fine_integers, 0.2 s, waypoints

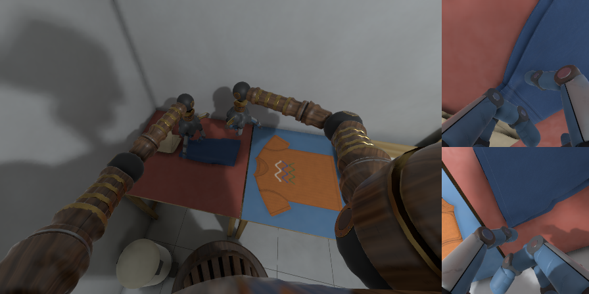R 734 -268 109, 0 0 -100, 100 -9 0, 20, tips 0 -8 178, -26 0 113, 0 32 179, -136 0 162. L 797 -14 45, -1 0 -100, -46 -89 0, 49, tips 0 34 179, -26 0 113, 0 -35 179, -139 0 161. Base. Camera 110 -20 891, 57 -14 -81, -24 -97 0
73443,-26779,10856,-23190,-21183,12,2012,0,-765,17751,-2590,1,11319,-5,3207,17864,-13646,2,16242,79659,-1419,4491,30502,-7486,-79,4943,0,3424,17860,-2571,0,11340,9,-3478,17872,-13871,0,16138,0,0,0

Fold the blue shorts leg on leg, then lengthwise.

73437,-26762,10857,-23250,-21095,34,2045,0,-753,17747,-2533,1,11355,-5,3220,17860,-13852,2,16070,80202,-1646,2635,30507,-7492,-7,4965,0,3386,17917,-2670,0,11511,18,-3484,17880,-13887,0,16055,8,-29,2
